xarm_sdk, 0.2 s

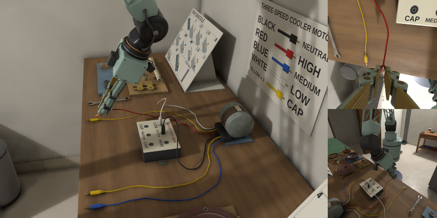R 528 490 113, -45 17 -88, -8 -98 -16, 11. Camera 541 -390 651, 18 82 -54, 98 -21 1
arm.set_servo_cartesian([527.6, 489.9, 113.1, -169.8, 27.2, 0.3])
arm.set_gripper_position(55)

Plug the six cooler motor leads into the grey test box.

arm.set_servo_cartesian([548.4, 468.1, 136.1, -168.7, 17.3, -1.3])
arm.set_gripper_position(0)
